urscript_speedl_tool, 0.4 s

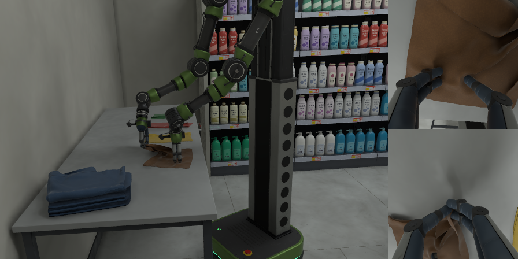R -289 605 1708, 1 100 0, 8 -1 100, 0, tips 0 -12 142, 12 -4 144, -12 -1 144. L -109 635 1584, 0 100 0, -4 0 100, 40, tips 0 29 145, 12 -27 147, -12 -28 147. Base. Camera 1452, -1 30 95, 100 4 0

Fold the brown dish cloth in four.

speedl(in_tool([0.014, 0.055, -0.001, 0.00, 0.01, 0.21]), a=5) # right
rq_move(255) # right
set_thumb([0.000, 0.000, 0.000]) # right
set_index([0.000, 0.000, 0.000]) # right
set_middle([0.000, 0.000, 0.000]) # right
speedl(in_tool([0.000, 0.000, 0.000, 0.00, 0.00, 0.00]), a=5) # left
rq_move(173) # left
set_thumb([0.000, 0.000, 0.000]) # left
set_index([0.000, -0.003, -0.002]) # left
set_middle([0.000, 0.000, 0.000]) # left
set_base([0.000, 0.000, 0.000])
